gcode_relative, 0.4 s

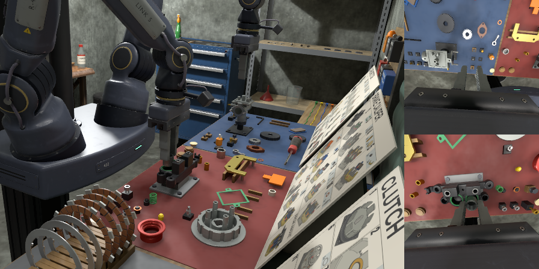R 336 -55 89, 1 0 -100, 1 -100 0, 24. L 378 332 223, 0 0 -100, 0 -100 0, 19. Base. Camera 687 -714 411, -36 87 -34, 91 41 8

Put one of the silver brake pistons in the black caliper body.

T1 G91 G1 X1.1 Y-0.7 Z-22.7 A0.1 B0.5 C-0.5 S15.0
